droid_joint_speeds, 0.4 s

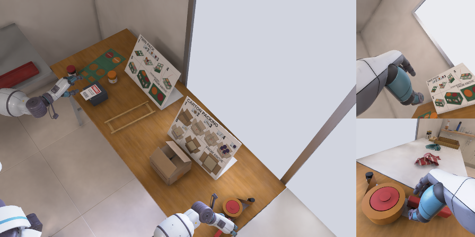R joints 83 45 -48 52 25 -63 96, 942 -672 37, 37 6 -93, 18 -98 1, 51, tips 22 23 153, 30 93 154, 6 94 154. L joints 61 71 -37 136 -9 -68 79, 714 346 362, 79 17 -58, -57 -12 -81, 38, tips 21 -17 153, 21 -98 155, 8 -54 93. Torso joints 435. Base. Camera 369 -836 1828, 37 39 -84, 78 -63 5

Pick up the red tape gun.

[0.00, 0.00, 0.00, 0.00, 0.00, 0.00, 0.00, 0.67, 0.000, 0.006, 0.000, 0.000, -0.008, 0.000, 0.000, -0.008, 0.000, 0.00, 0.00, 0.00, 0.00, 0.00, 0.00, 0.00, 0.67, 0.000, 0.000, 0.000, 0.000, 0.000, 0.000, 0.000, 0.000, 0.000, 0.000, 0.000, 0.000, 0.000]
